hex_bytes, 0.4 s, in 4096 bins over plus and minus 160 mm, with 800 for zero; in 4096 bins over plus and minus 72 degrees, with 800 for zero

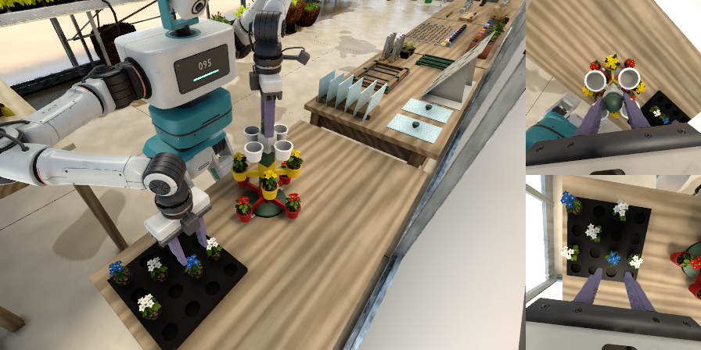R -171 581 339, 0 100 0, 65 0 76, 53. L 13 424 638, 0 100 1, 16 0 -99, 46. Base. Camera 749, 0 69 72, 100 0 0

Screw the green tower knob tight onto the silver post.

8008008008008008009658028047F58017F83DCF2F800800800
